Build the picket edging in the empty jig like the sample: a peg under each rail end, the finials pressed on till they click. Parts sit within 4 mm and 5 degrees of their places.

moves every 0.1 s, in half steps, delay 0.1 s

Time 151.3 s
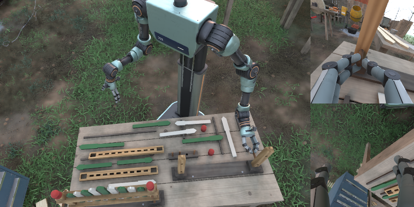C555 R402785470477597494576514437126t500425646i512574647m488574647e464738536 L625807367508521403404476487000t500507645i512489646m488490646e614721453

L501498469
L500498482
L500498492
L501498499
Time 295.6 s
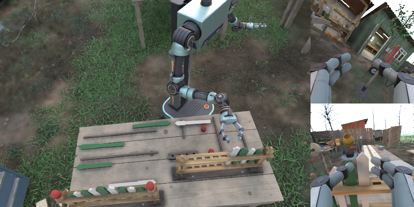C555 R582746366510503401400501490036t500473645i512526646m488526646e512765470 L716794643598484488481440423047t500533646i512468647m488469646e617737643

R504560603521464503500 L491508462439466475500
R504564612526458502500 L492510458438466476500
R507562614528456501500 L493512454438466476500
R507558612528458501500 L492514452438466476500
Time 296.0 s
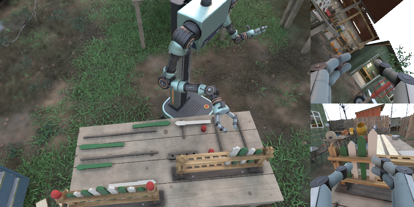C555 R584759389535519408407503464038t500472645i512527646m488526646e494762483 L715796636593470523484414452047t500533646i512468647m488469646e614751630

R507556612530460503500 L493518448438466476500
R507556612531460501500 L494520444437468478500
R507554606533460500500 L494522441437468478500
R504548590528466499500 L494522438438468479500
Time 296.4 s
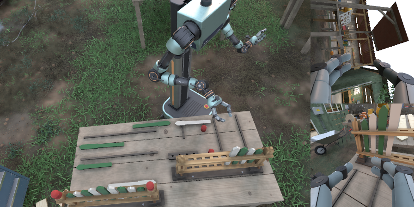C555 R586771412558537428420512442038t500472645i512527646m488526646e480755491 L713800626578475557476403490047t500533646i512468647m488469646e615761614

R502540575525472499500 L494522432435468479500
R501530555520480499500 L495522428435470479500
R501520541514486499500 L496522424435470479500
R500510524508492500500 L496522421437468480500
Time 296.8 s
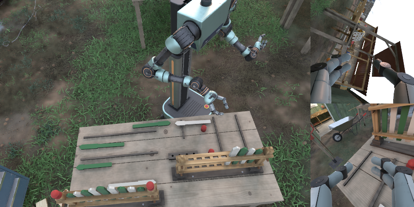C555 R587779427570547446431523431038t500472645i512527646m488526646e475750494 L711805612560497580460412527047t500533646i512468647m488469646e620766599

R499504510 L497522417434468481500
R499500501 L497520411435468482500
L497516408435468482500
L497514405435468482500
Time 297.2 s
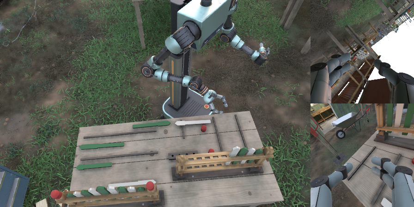C555 R587780429571548449433525430038t500472645i512527646m488526646e474750493 L710811594542529586440438550047t500533646i512468647m488469646e626766586

L498510401435466482500
L496506400437464483500
L496502397437462486500
L495498395438462487500
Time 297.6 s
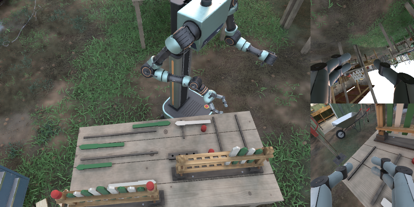C555 R587780429571548449433525430038t500472645i512527646m488526646e474750493 L709814572527563573421472554047t500533646i512468647m488469646e632765576

L495492393437460489500
L492486393437458492500
L488480392437458495500
L485476395442458499500
